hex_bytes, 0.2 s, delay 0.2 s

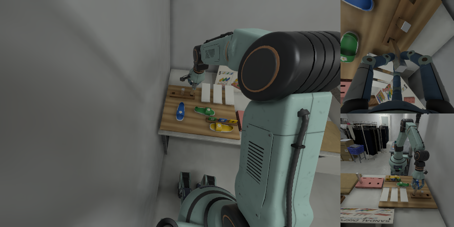R 151 522 532, 4 96 27, 14 -27 95, 17, tips 0 -15 145, 16 7 146, -16 8 146. Base. Camera 1464, 0 85 52, 100 0 0

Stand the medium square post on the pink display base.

6607D26E87FE8047F1FC3800800800800800800800800800800800800
